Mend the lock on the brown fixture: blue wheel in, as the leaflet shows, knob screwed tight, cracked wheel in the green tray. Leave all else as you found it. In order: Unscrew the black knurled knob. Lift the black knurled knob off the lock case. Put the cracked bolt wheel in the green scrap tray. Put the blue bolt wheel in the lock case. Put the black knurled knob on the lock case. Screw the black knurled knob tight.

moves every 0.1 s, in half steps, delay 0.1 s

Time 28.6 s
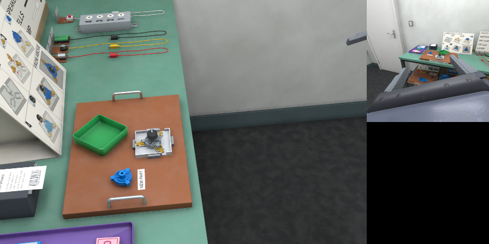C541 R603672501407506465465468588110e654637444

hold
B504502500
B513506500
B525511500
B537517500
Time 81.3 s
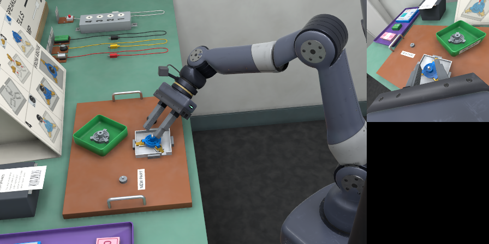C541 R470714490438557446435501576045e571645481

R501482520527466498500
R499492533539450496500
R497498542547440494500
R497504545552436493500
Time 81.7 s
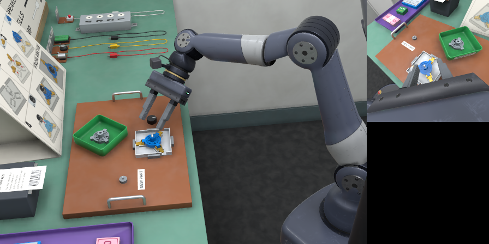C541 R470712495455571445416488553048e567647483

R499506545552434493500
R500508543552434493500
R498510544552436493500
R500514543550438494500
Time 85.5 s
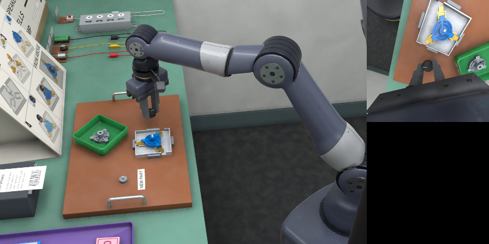C541 R470717509501600500443500418026e549657480

R509480431500396500500
R509486431500396500500
R510494441500410500500
R508502454500428500500
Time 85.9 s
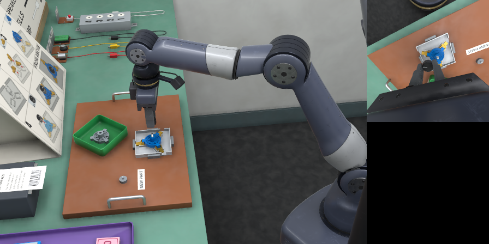C541 R471714495501600500513500401026e553653474

R505506469500448500500
R504508483500468500500
R502504493500484500500
hold
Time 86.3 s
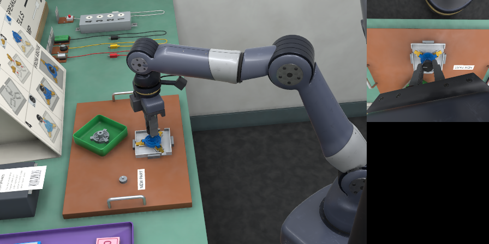C541 R472715491501600500539500408026e554652472

hold
R503500500
hold
R503502500
R501504502
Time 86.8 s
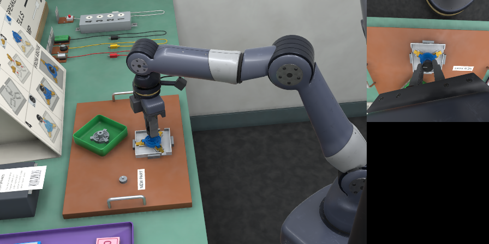C541 R472716490501600500540500408026e554652472

R501506502
R501506502
R503506500
R502506499
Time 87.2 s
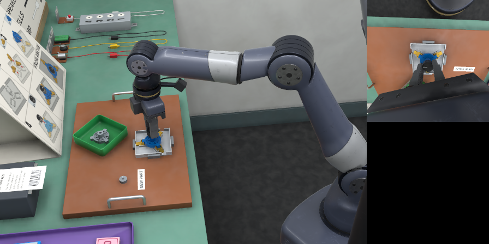C541 R471717491501600500540499408026e553652472

R502506499498500501500
R503506500
R503504500
hold
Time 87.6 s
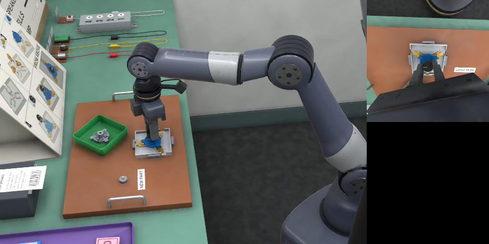C541 R471719491500600499540499408026e553652472

hold
R503502500500550500500
R503502500500600500500
R503502500500618500500
R501502502499620498500
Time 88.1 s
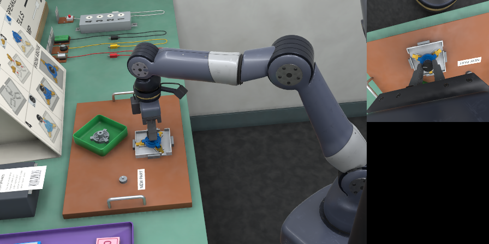C541 R471719490500600499494499400026e553652472

R501502502499620498500
R503502500500620500500
R503502500498620501500
R503502500498622501500
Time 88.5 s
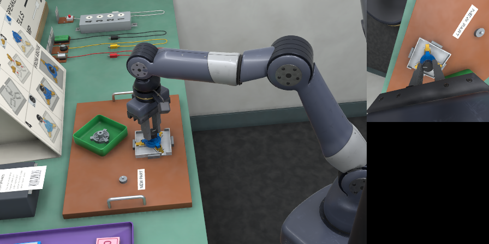C541 R471719490501600500419500441026e553652472

R503502500498620501500
R503502500498620501500
R503502500497620500500
R503502500497620500500
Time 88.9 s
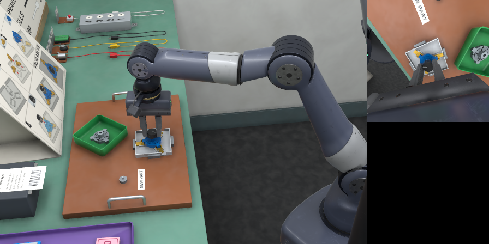C541 R471719490500600500401501515026e553652472

R503502500500620500500
R503502500500620500500
R503502500500620500500
R503502500500614500510
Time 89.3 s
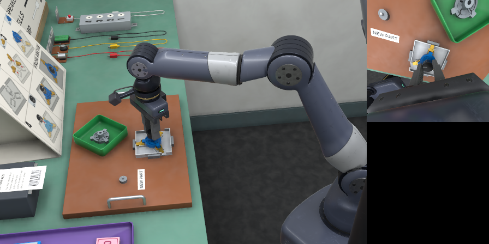C541 R471719491501600499459501591026e553652472

R503502500500572500508
hold
R503498500500504500500
R503498500500492500500
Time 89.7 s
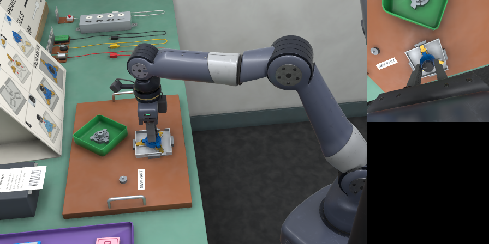C541 R471719491501600500500500600034e553652472

R502498499500450500500
R502498499500406500500
R503498500500384500500
R501498502500380500500
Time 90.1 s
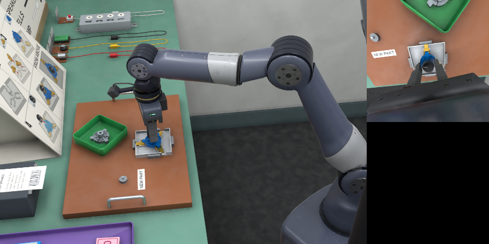C541 R471719490501600499455501589034e553652472

R501498502500378500500
R503498500501378502500
R503498500501380502500
R502498499500380500500
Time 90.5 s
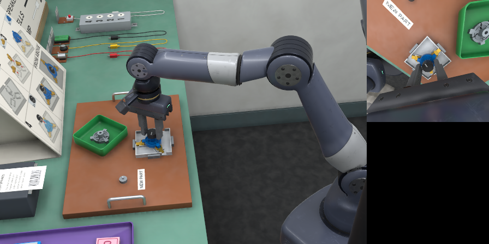C541 R471719491501600500402501520034e553652472

R500498500500378500500
R503498500500378500500
R503498500500380500500
R503498500500380500500
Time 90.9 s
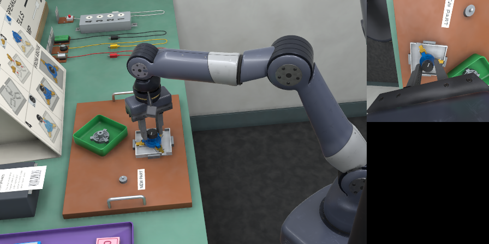C541 R471719490501600499423500436034e553652472

R503498500500380500500
R503498500501380502500
R501498502501378502500
R503498500500380500500
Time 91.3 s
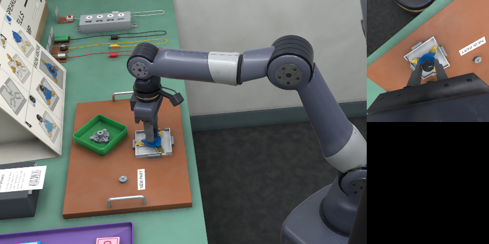C541 R471719490500600499502499400034e553652472

R502498499502380499500
R502498499501380502500
R503498500501380502500
R504498502501380502500
